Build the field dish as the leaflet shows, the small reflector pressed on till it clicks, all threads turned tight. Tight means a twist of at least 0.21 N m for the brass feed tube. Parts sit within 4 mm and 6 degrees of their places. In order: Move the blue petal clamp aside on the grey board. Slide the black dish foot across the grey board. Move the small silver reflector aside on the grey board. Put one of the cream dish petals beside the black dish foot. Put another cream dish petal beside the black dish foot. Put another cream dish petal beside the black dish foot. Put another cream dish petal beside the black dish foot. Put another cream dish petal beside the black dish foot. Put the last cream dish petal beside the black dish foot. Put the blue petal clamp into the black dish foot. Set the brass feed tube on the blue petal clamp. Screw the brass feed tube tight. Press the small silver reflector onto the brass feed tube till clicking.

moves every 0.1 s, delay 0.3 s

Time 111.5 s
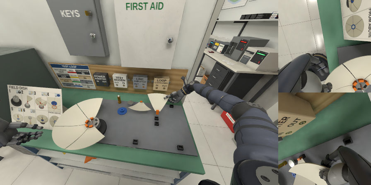C537 R554623391404522483515592535000t515539624i523552625m507552625r490543556l478542550e610574311 L382606310581550530544414524026t515474625i523432626m507433625r490460566l479461560e367570222

hold
hold
R494483494501502500500
R486467487501505500500e521481483
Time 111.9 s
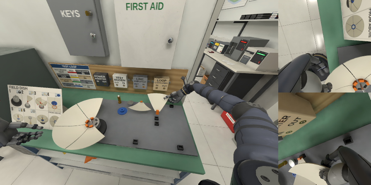C537 R554623391404522483515592535000t515539624i523552625m507552625r490543556l478542550e610574311 L382606310581550530544414524026t515474625i523432626m507433625r490460566l479461560e367570222

R477468475502508500500
R469478464502510500500
R464487458502510500500
R462492458502509500500
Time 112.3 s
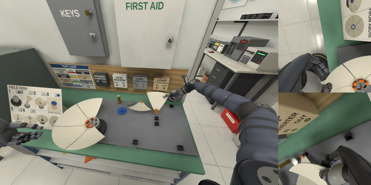C537 R551616388403522486516592536000t515539624i523552625m507552625r490543556l478542550e614570308 L382606310581550530544414524026t515474625i523432626m507433625r490460566l479461560e367570222

R459494461502508500500
R457495464501508500500
R453495469501508500500
R450494475501508500500
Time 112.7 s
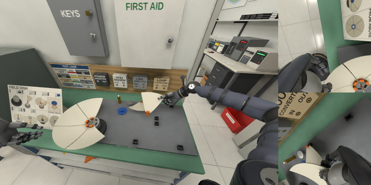C537 R537610373403523502522590536000t515539624i523552625m507552625r490543556l478542550e624564297 L382606310581550530544414524026t515474625i523432626m507433625r490460566l479461560e367570222

R447493482501508500500e479505528
R446492489501508500500e471505535
R446492494502508500500i499493497m499491495
R445492498502508500500
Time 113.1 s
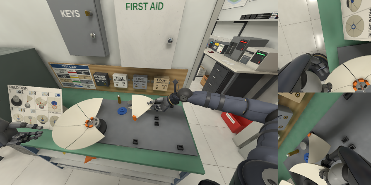C537 R517607360404524514527589536000t515539624i523552625m507552625r490543556l478542550e622565300 L382606310581550530545414524026t515474625i523432626m507433625r490460566l479461560e367570222

R445492501501508500500
R445494503501507499500
R445495504501506499500e442505530
R447498504501505500500e441502524
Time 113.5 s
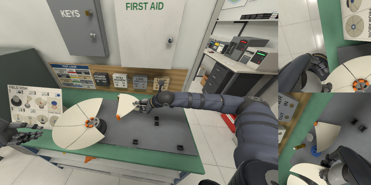C537 R496604356406524524531588535000t515539624i524552625m507552625r490543556l478542550e606568316 L382606310581550530545414524026t515474625i523432626m507433625r490460566l479461560e367570222

R453504503e450506516
R462512501500502500500
R477518500
R490519500
